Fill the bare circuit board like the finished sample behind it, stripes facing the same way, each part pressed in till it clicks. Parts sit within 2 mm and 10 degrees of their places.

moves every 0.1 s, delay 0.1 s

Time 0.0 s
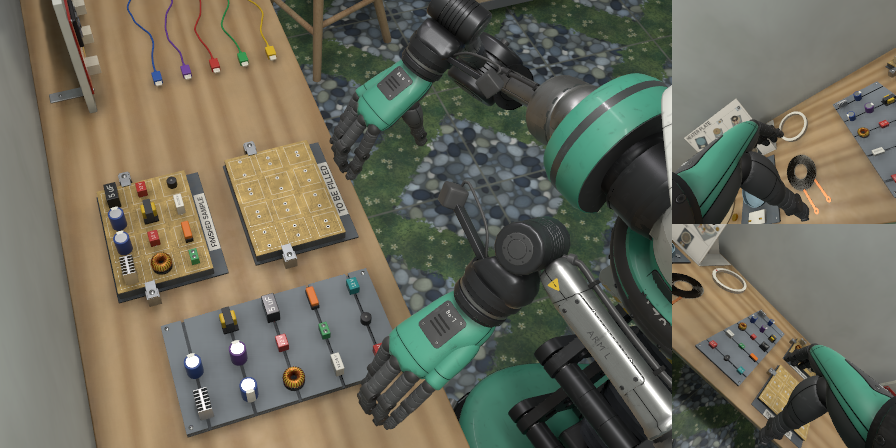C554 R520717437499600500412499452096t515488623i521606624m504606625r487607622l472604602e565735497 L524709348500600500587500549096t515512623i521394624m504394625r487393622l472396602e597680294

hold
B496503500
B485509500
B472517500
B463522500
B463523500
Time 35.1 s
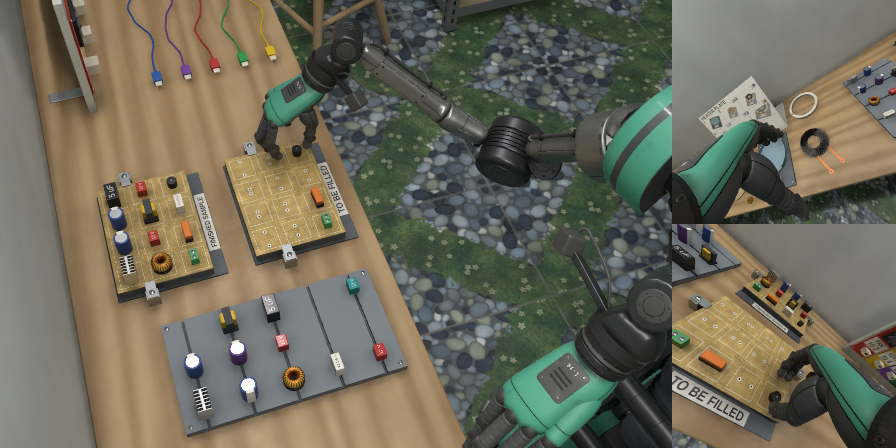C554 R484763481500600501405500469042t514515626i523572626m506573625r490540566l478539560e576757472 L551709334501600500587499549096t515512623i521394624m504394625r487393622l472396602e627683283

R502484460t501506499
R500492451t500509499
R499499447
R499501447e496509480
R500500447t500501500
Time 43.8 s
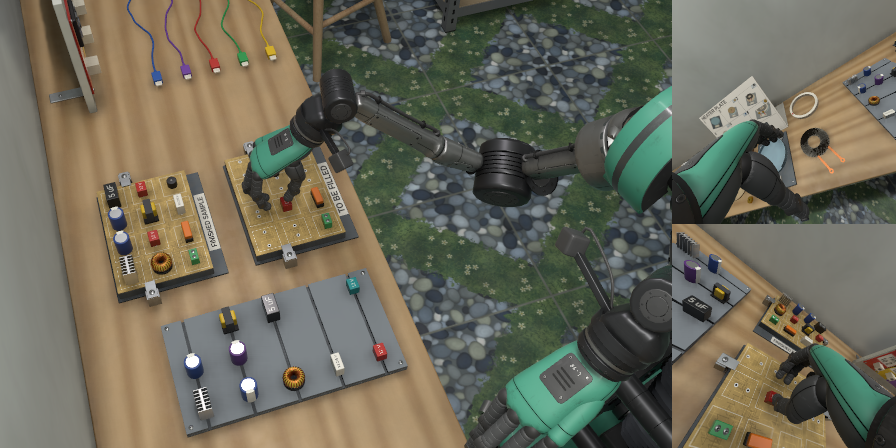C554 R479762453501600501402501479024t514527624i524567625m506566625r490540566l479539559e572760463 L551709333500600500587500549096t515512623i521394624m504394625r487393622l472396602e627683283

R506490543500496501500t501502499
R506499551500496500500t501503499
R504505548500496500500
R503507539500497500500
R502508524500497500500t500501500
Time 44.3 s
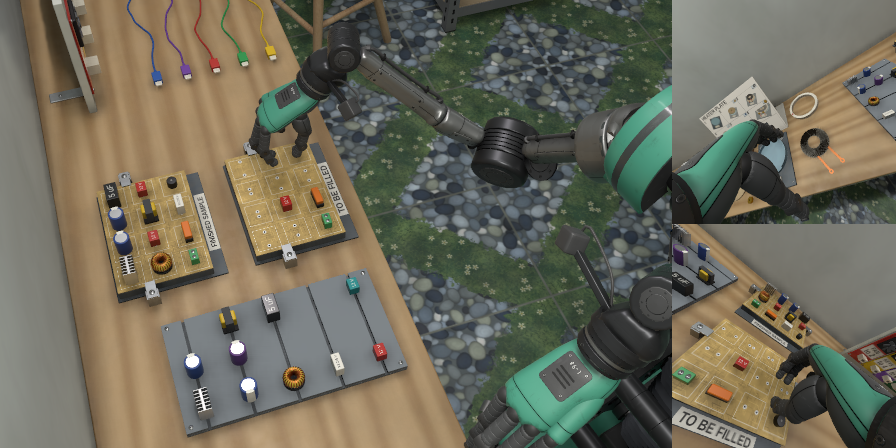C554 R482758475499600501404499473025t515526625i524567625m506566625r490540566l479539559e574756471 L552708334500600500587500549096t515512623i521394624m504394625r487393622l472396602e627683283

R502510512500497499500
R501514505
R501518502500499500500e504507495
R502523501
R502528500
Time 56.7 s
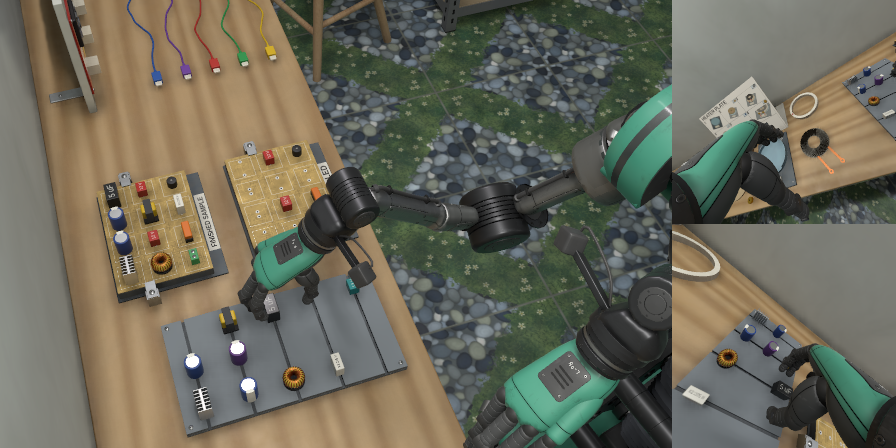C554 R484758398499600501404499471054t515512625i524581625m507581625r490540566l479539559e566762441 L551709334500600500587500549096t515512623i521394624m504394625r487393622l472396602e627683283

R508504452499499500500
R507504462499499500500
R505506475
R503507486500499500500
hold
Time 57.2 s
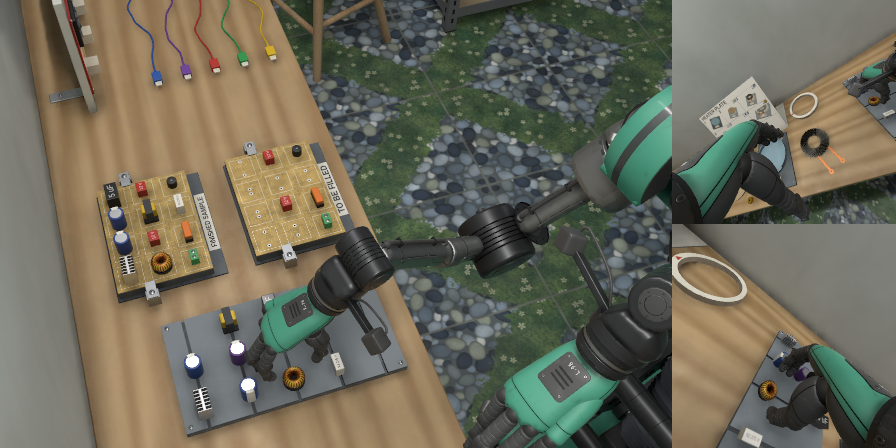C554 R488761378499600501405500470054t515512625i524581625m507581625r490540566l479539559e566761429 L551709334500600500587500549096t515512623i521394624m504394625r487393622l472396602e627683283

hold
hold
hold
R500509500t500502500i500497500m500497500
R500517500t500504500i500495500m500495500
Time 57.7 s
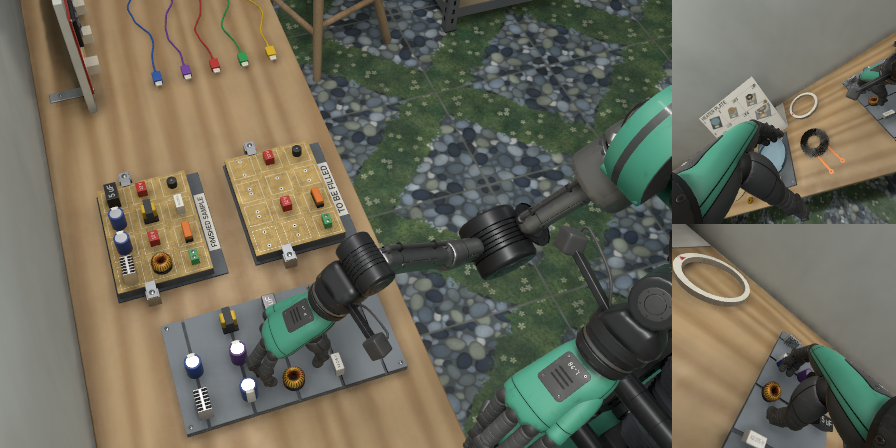C554 R488762377499600500405499469054t515512625i524581625m507581625r490540566l479539559e566761429 L551709334500600500587500549096t515512623i521394624m504394625r487393622l472396602e627683283

R500517500i500495500m500495500
R500510501t500504500i500495500m500495500
Rt500504500i500495500m500495500
Rt500505500i500495500m500495500
Rt500505500i500495500m500495500
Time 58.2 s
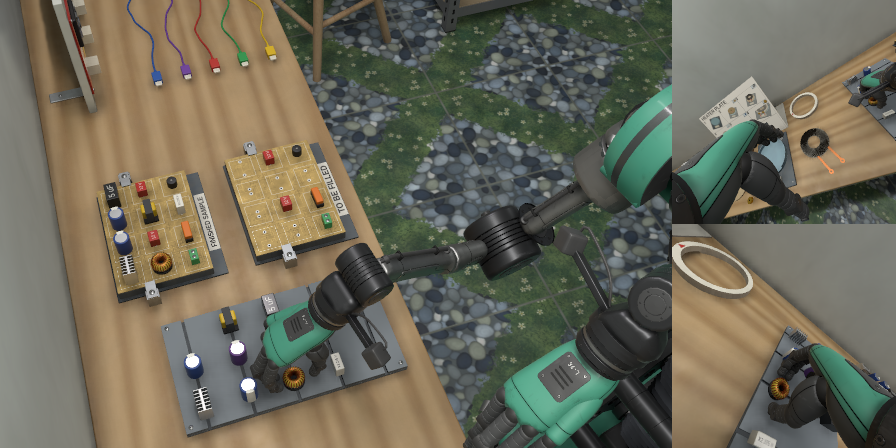C554 R488768377499600501405500469040t515518625i524572625m507573625r490540566l479539559e568763430 L551709334500600500587500549096t515512623i521394624m504394625r487393622l472396602e627683283

R500500500t500505500i500495500m500495500
Rt500505500i500495500m500495500
Rt500506500i500495500m500495500
Rt500501500i500495500m500494500
Rt500505499i500499500m500498499
Rt500511497i499497499m499496498r500501498l500500498
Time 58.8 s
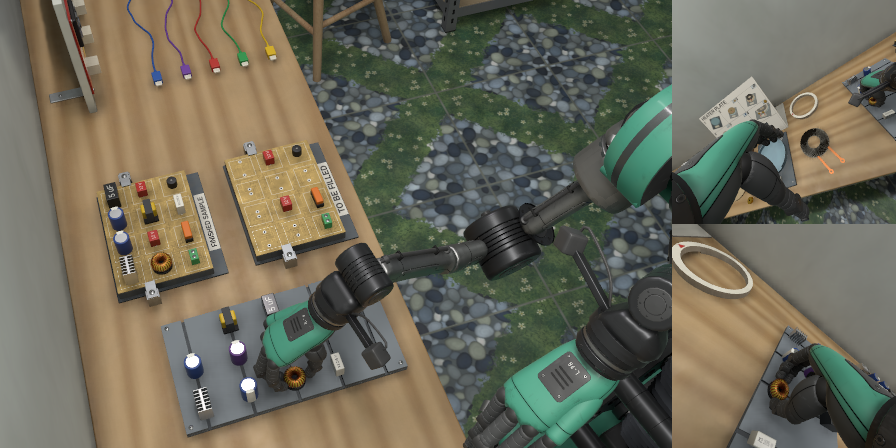C554 R488768377499600500405499469027t515524625i524566626m507566626r490540566l479539559e568763430 L551709334500600500587500549096t515512623i521394624m504394625r487393622l472396602e627683283

R501500500t501517496i499495498m499494497r500500497
Ri499494498r500500497l501500497
R500498500i499492498m500491497r500500497
R500493500t501515496r500500497l501500498
R500486501r500500497l500500498
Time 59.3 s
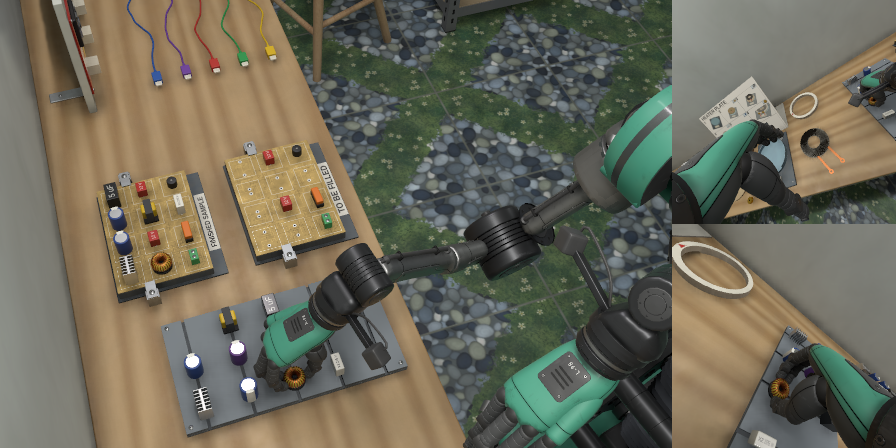C554 R488768377499600501405500469025t515526625i524566625m506566626r490540562l479539556e568763430 L551709334500600500587500549096t515512623i521394624m504394625r487393622l472396602e627683283

R500476508
R500471518r500501497l500500498
R500476533
R500487545r500501498l500501498
R499496552
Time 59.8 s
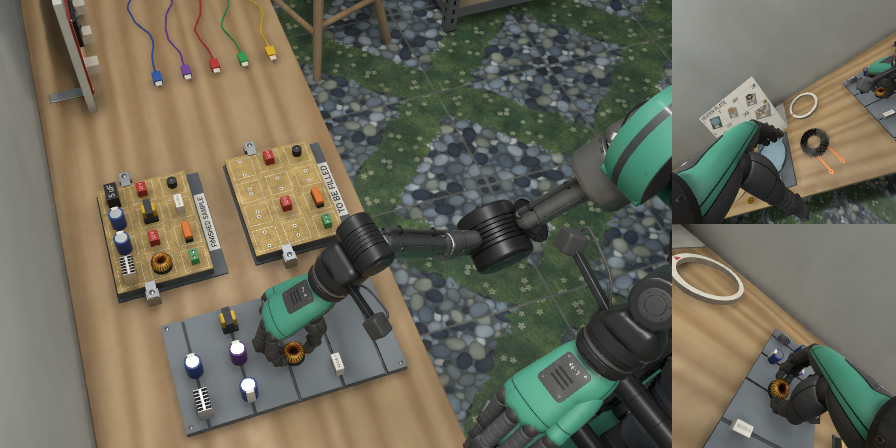C554 R488757384499600500405499469025t515526625i524565625m506566626r490541558l479540553e565761432 L551709333500600500587500549096t515512623i521394624m504394625r487393622l472396602e627683283

R499501553r500501498l500501498
R499504553
R499504552
R499503552r499502499l500501500
R499504553
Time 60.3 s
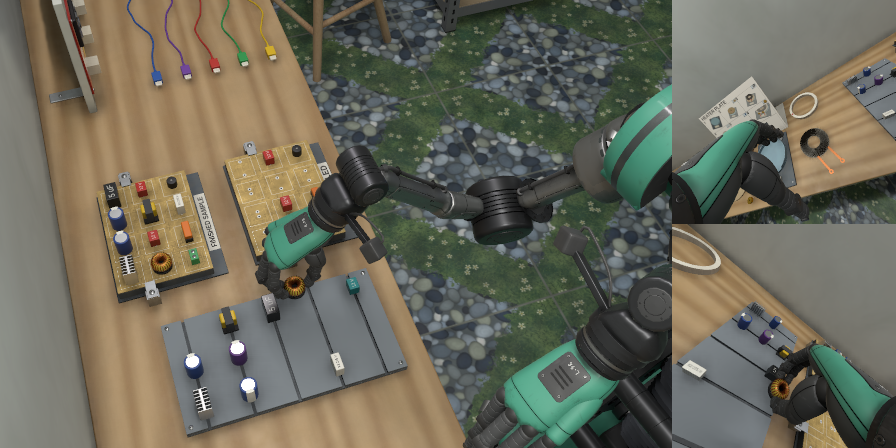C554 R487758411499600500405499469025t515526625i524565625m506566626r490542556l478541551e570763447 L551709334500600500587500549096t515512623i521394624m504394625r487393622l472396602e627683283

R499504552
R500505550
R500506542
R500507532
R500507518
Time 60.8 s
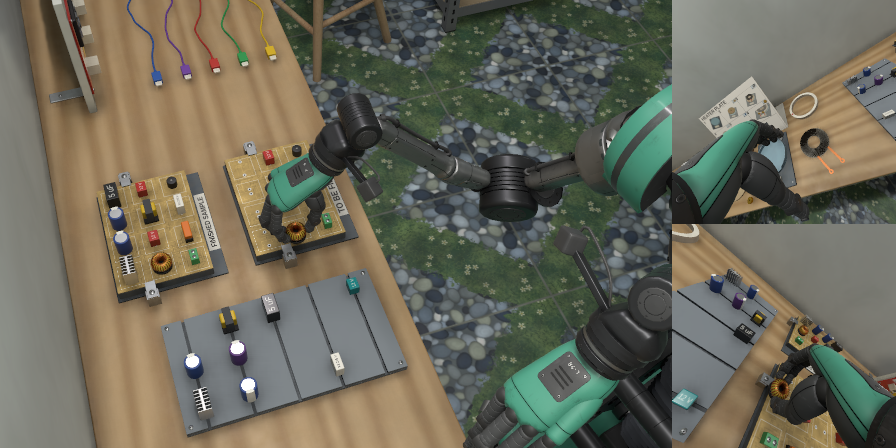C554 R487760437499600500405499469025t515526625i524565625m506566626r490543556l478542551e575764458 L551709334500600500587500549096t515512623i521394624m504394625r487393622l472396602e627683283

R500507507
R500504501
hold
hold
R500501500
R500502500
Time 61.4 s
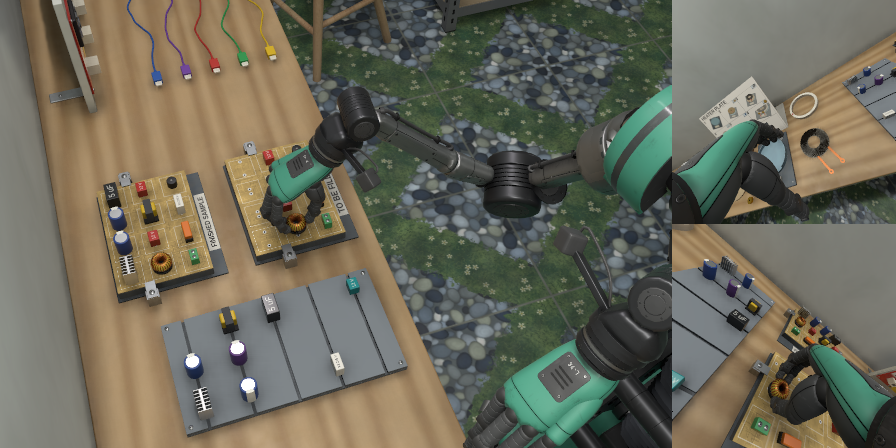C554 R487763442499600500405500469025t515526625i524565625m506566626r490543556l478542551e577765460 L551709334500600500587500549096t515512623i521394624m504394625r487393622l472396602e627683283

R500503500
R500502500
R500503500
R500504500
R500503500
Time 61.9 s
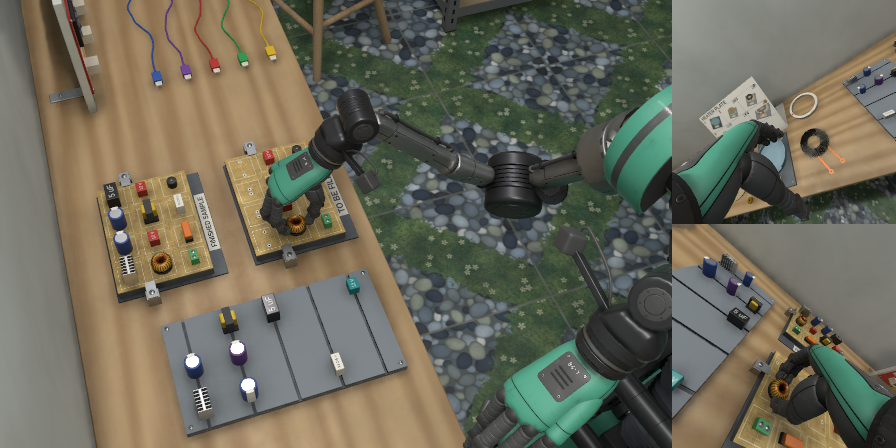C554 R487765442500600500405500469025t515526625i524565625m506566626r490543556l478542551e578765460 L551709334500600500587500549096t515512623i521394624m504394625r487393622l472396602e627683283

R500501500
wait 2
Rt500508498i499496499m500496498
R500501500t500500501i500499500m500499500
R500500500t500499500i500501500m500501500
R500499500t500499500i500502500m500502500
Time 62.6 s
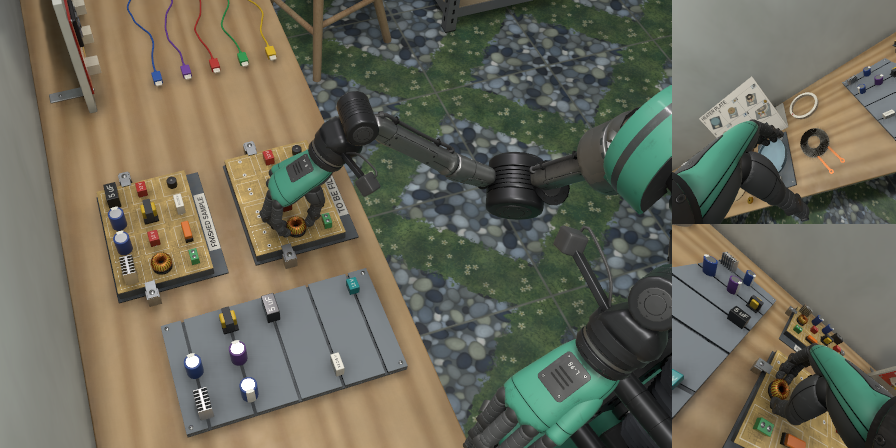C554 R487766442499600500405499469027t515524625i524565625m506566625r490543556l478542551e578765460 L551709334500600500587500549096t515512623i521394624m504394625r487393622l472396602e627683283

R500496500t500499499i500503500m500503500
R500492500t500498500i500503500m500503500
R497487499t500495500i500507500m500506500r500498504l501498502
R492485497t500496500r500499503l500499503
R486490495r500498507l501498506
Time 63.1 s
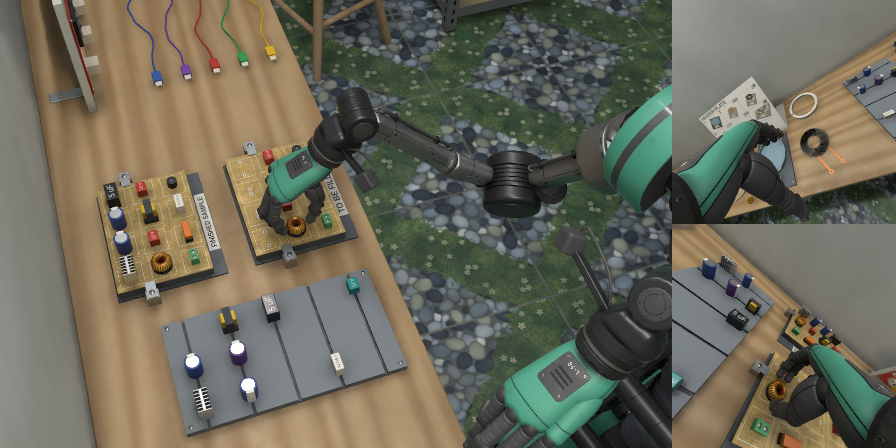C554 R486763442499600500405500469035t515521625i524570626m506571626r490543557l478541552e576764460 L551709334500600500587500549096t515512623i521394624m504394625r487393622l472396602e627683283

R484497495r500500504
R489506496r500500504l500500503
R497511499r500500502l500500502
R502517501t500501500r500500502
R503523501e511510496
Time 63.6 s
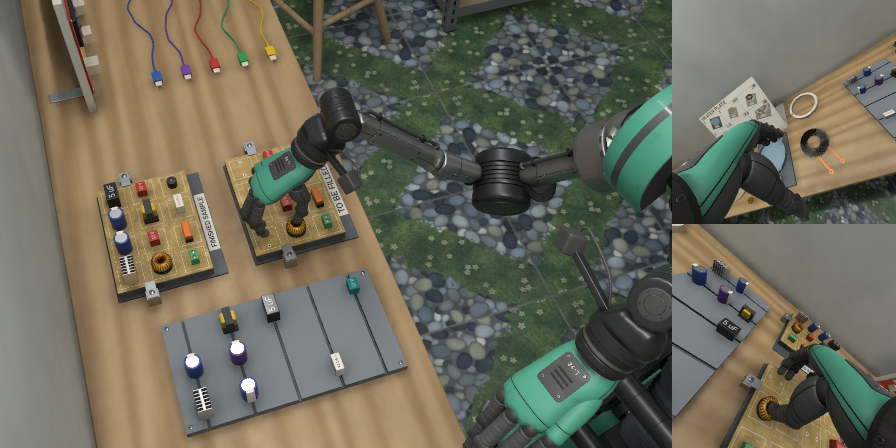C554 R481762440499600500405500469041t515518625i524574625m506574626r490541564l478540558e572761459 L551709334500600500587500549096t515512623i521394624m504394625r487393622l472396602e627683283

R501524501r500499501l501500501
Rt500498501r500499501
hold
Rt500495502
R499520500t500498502i500497500m500497500r500500501
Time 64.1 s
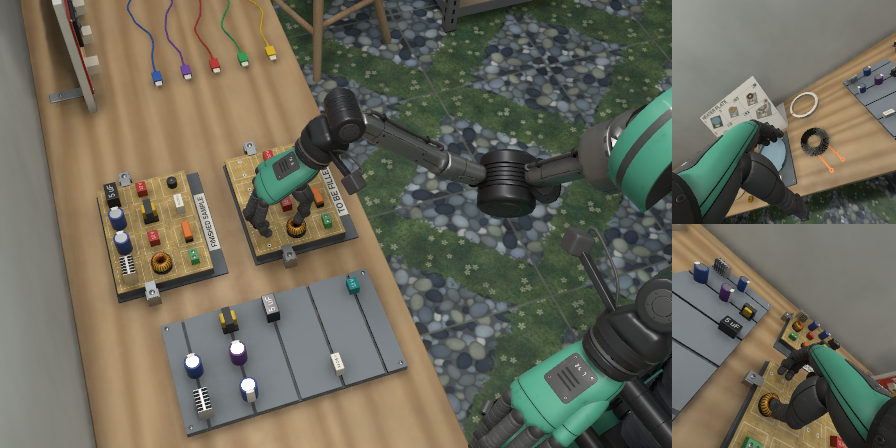C554 R482762440500600501405500470037t515522623i524574625m506574626r490541565l479539559e572762458 L553709333500600500587500549096t515512623i521394624m504394625r487393622l472396602e627683283

R500506499t500502501m500496499r500499500
R502491497500500501500t502521495i499487497m500488496r500500498l500500498
R505483486t504539484i497478493m499479491r500500497
R511480473t500494501i500503500m500503501r500500501l500500501
R517487460t498479506
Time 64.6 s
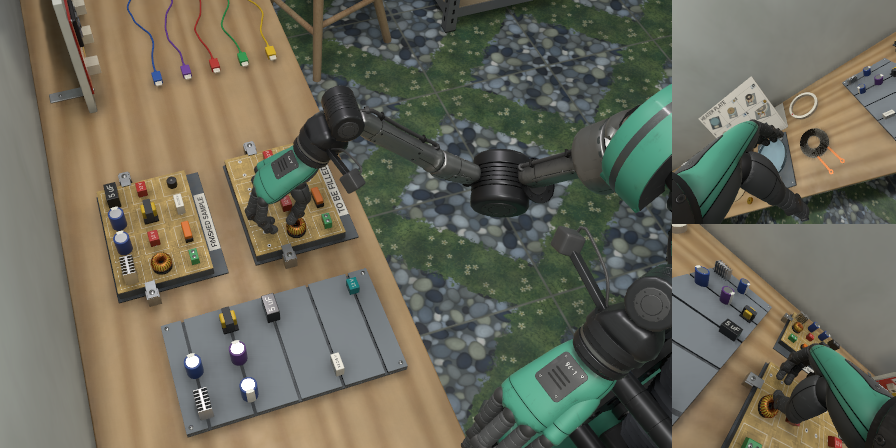C554 R482759438500600501405501470002t517543618i522560622m506561621r490540564l479539558e571761458 L551709334501600500587499549096t515512623i521394624m504394625r487393622l472396602e627683283

R519496453i502512503
R519502449
R518504448
R519504448
R520504449
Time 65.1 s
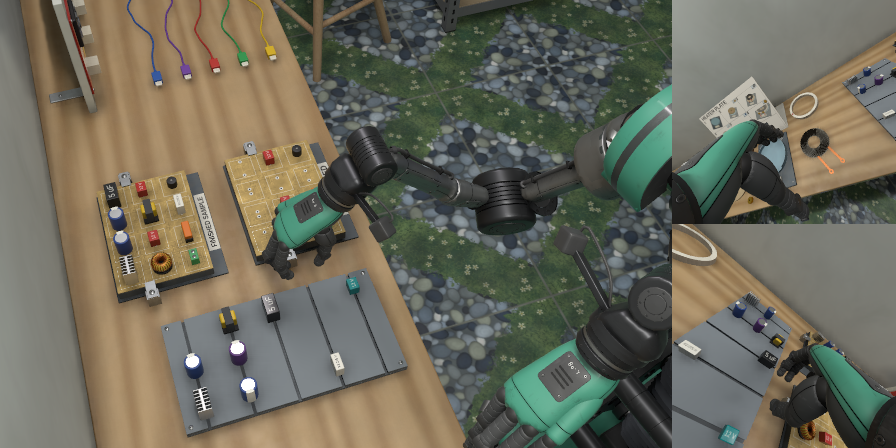C554 R491757414499600501405499470034t515522624i524571625m506571625r490540566l479539560e572764450 L551709334500600500587500549096t515512623i521394624m504394625r487393622l472396602e627683283

R520503449
R519504450
R516506456499499499500
R513506465
R508507478
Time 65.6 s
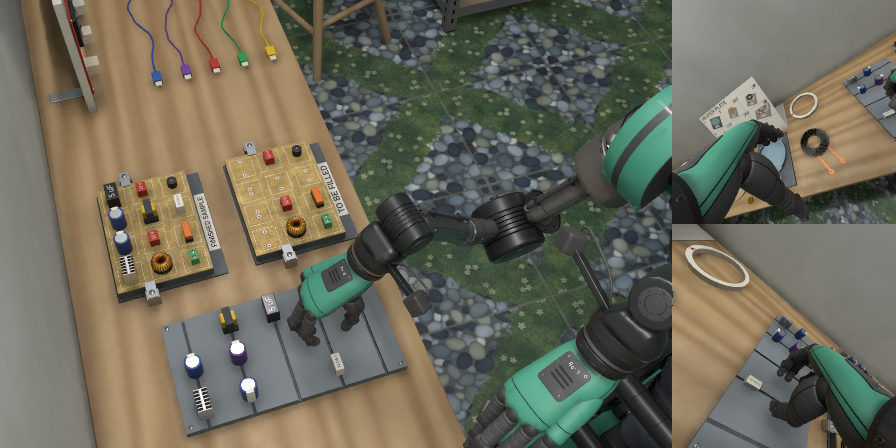C554 R501759388499600501405500469034t515522624i524571625m506571625r490540566l479539560e572767439 L551709334500600500587500549096t515512623i521394624m504394625r487393622l472396602e627683283

R505507489
R502505496
hold
hold
hold
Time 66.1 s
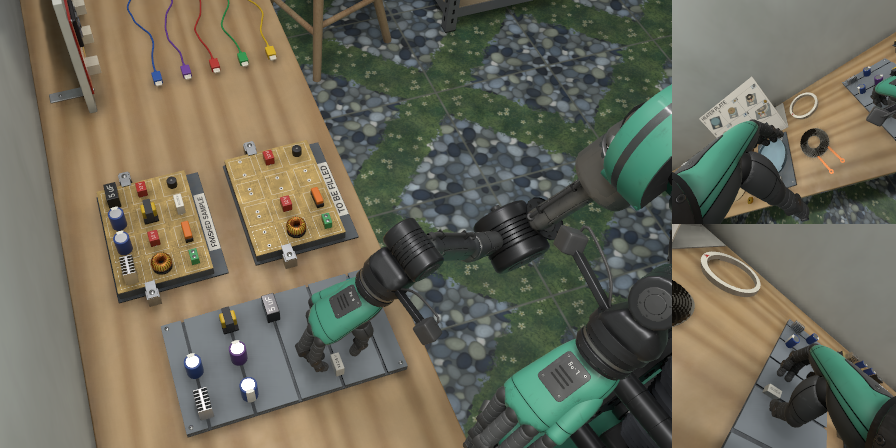C554 R503762382500600500405500469034t515522624i524571625m506571625r490540566l479539560e573767436 L551709334500600500587500549096t515512623i521394624m504394625r487393622l472396602e627683283

R500508501t500506500i500496500m500496500
R500515501
R500515501t500505500i500496500m500496500
R500510500t500505500i500496500m500496500
Rt500504500i500496500m500496500
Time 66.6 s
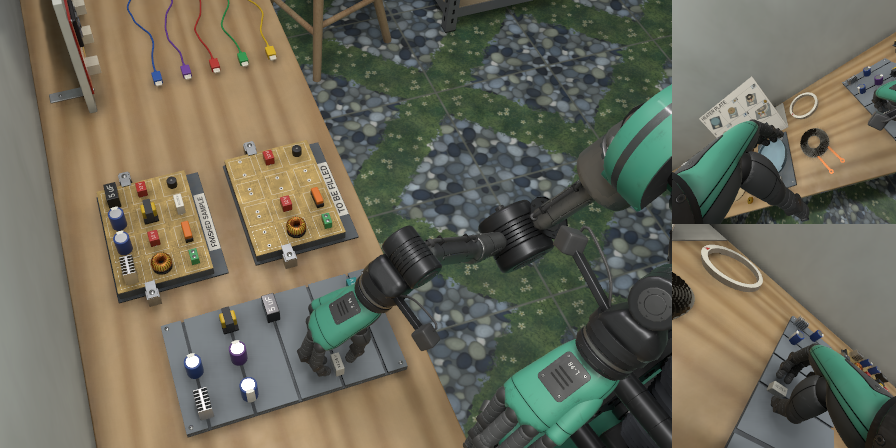C554 R503767382500600500405500469024t515528624i524567625m506567625r490540566l479539560e576769437 L551709334500600500587500549096t515512623i521394624m504394625r487393622l472396602e627683283

Rt500504500i500496500m500496500
Rt500504500i500496500m500496500
Rt500504500i500496500m500496500
Rt500504500i500495500m500495500
R500499500t500505500i500495500m500495500
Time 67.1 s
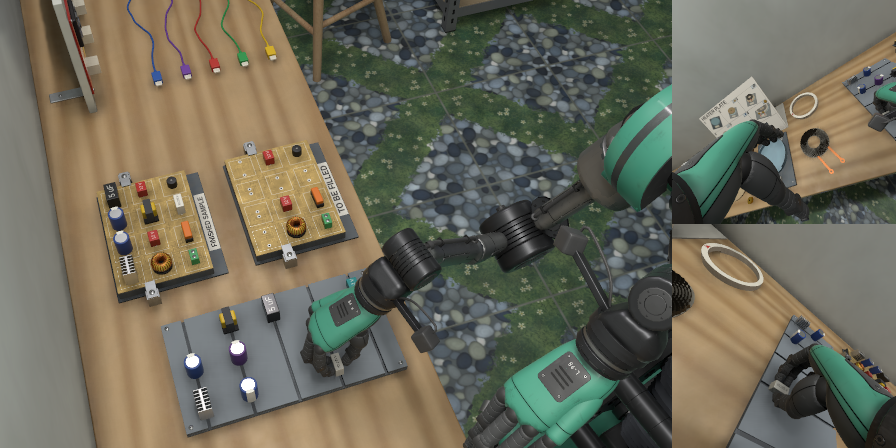C554 R503768382500600500405500469012t515534625i524561625m506561625r490540566l479539560e576769437 L551709334500600500587500549096t515512623i521394624m504394625r487393622l472396602e627683283

R500493500t500502500i499500500m500500499
R500486501t501508497i499498499m500498498r500500499l500500499
R499476509t501513495i499496498m500496497r500500497l501500497
R498470519t501514494i499493497m500494497
R495474534t501513496r500500497l501500497
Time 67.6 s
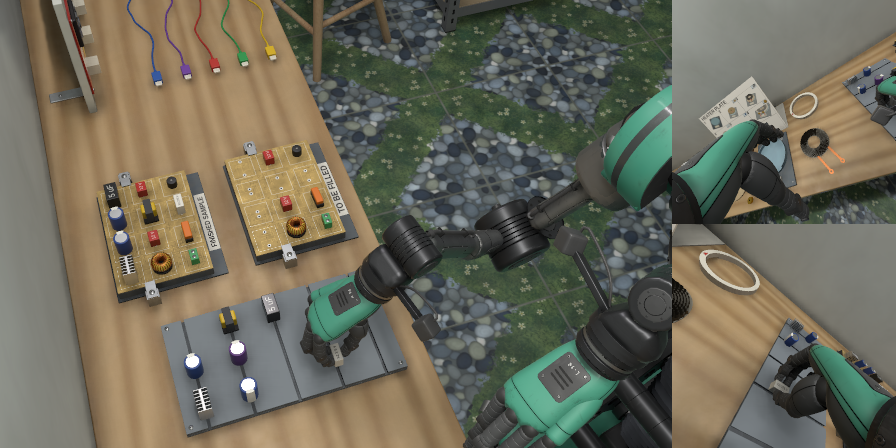C554 R503761384500600500405500469009t515536624i524560625m506560625r490540564l479539558e574768437 L551709333500600500587500549096t515512623i521394624m504394625r487393622l472396602e627683283

R493484546m499493498r500500497
R492492554t501513496r500500497l500500498
R492497556r500500497l500500498
R493499556e508502523
R493500555m500494497r500501497l500501498
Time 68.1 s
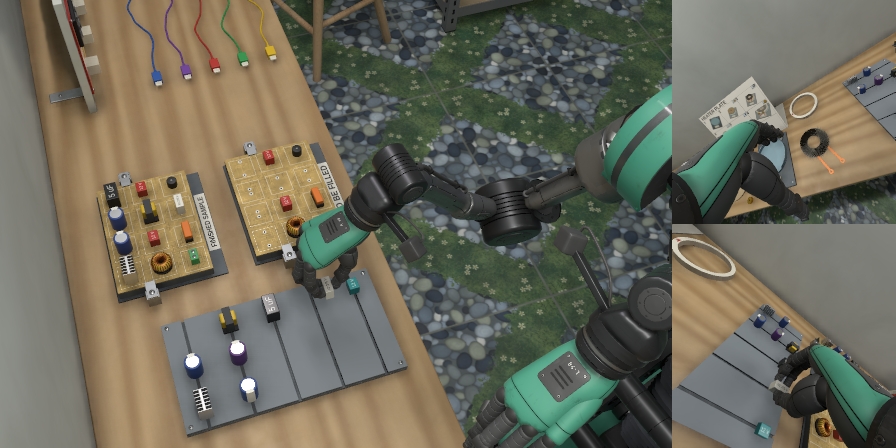C554 R499754409500600500405500469009t515536624i524559625m506559625r490540560l479539554e573766447 L551709334500600500587500549096t515512623i521394624m504394625r487393622l472396602e627683283

R492500554
R491500555
R492500555r500501498l500501498
R493500555
R493500555
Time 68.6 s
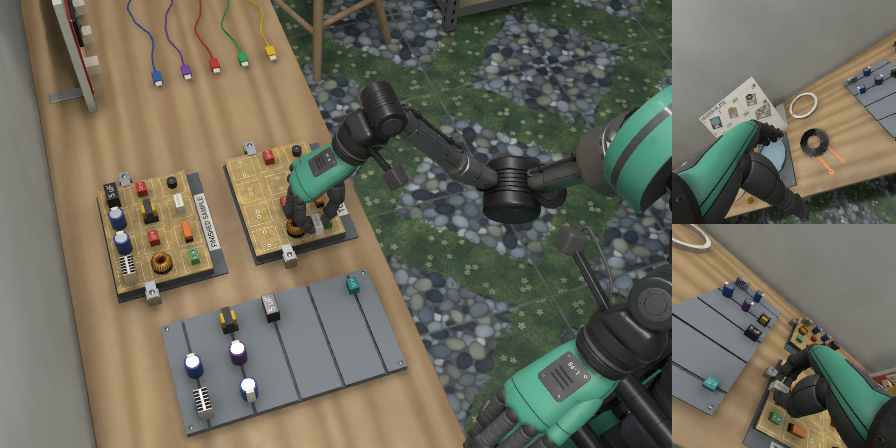C554 R496755438500600500405500469009t515536624i524559625m506559625r490541557l478541552e577765458 L551709334500600500587500549096t515512623i521394624m504394625r487393622l472396602e627683283

R492500555r499502499
R492503554
R493506550
R494513539
R496517527
